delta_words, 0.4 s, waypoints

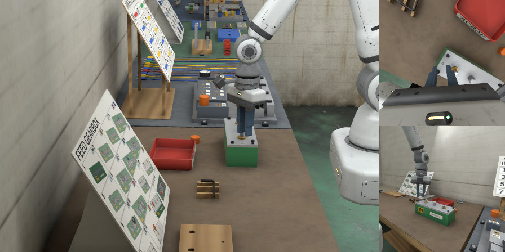R 157 566 1617, 0 100 0, -56 0 83, 22. Base. Camera 672, 0 33 95, 100 -1 0

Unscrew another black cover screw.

R left 9 down 2 cw 51 B500500500
